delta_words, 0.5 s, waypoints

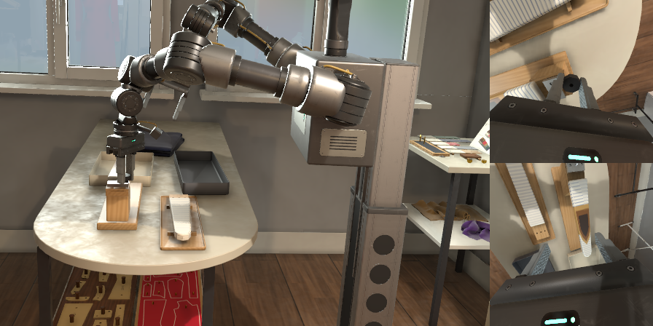R -238 304 1733, -33 94 -11, -93 -34 -15, 86. L -299 456 1509, -1 100 -1, -41 -1 -91, 29. Base. Camera 614, 1 25 97, 100 -6 0

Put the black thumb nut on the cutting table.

R near 1 tipaway 0 L right 37 down 107 near 57 cw 23 tipright 1 close 9 B500500500
